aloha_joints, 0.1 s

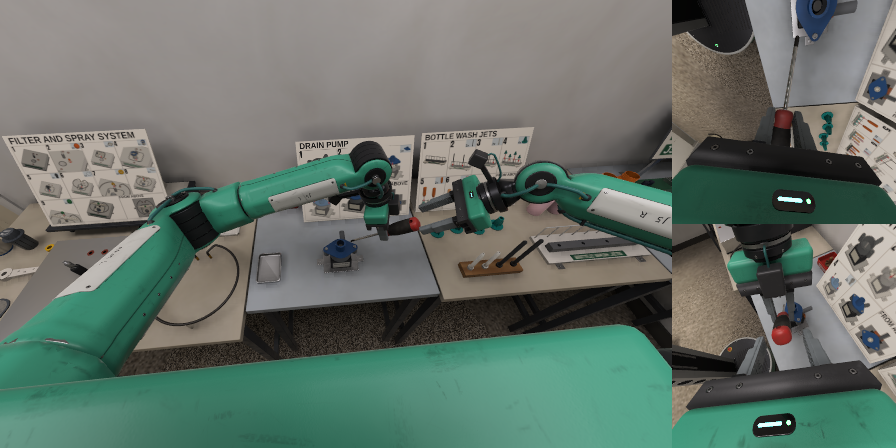R joints 62 82 -73 128 -71 44 -42, 455 -246 1186, 21 71 -68, 96 -27 1, 55. L joints 67 3 -76 94 -107 87 158, 476 -166 1118, -8 -27 -96, 95 -30 1, 26. Torso joints 839. Base. Head -5 53. Camera 129 -11 1622, 60 -5 -80, -9 -100 0
[1.167, 0.057, -1.334, 1.640, -1.871, 1.520, 2.757, 0.24, 1.090, 1.430, -1.275, 2.242, -1.231, 0.765, -0.729, 0.50, 0.839, 0.000, 0.000, 0.000, -0.094, 0.920]

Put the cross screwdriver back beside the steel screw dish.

[1.165, 0.121, -1.382, 1.694, -1.910, 1.501, 2.623, 0.00, 1.111, 1.513, -1.229, 2.239, -1.106, 0.830, -0.817, 0.50, 0.839, 0.000, 0.000, 0.000, -0.097, 0.918]
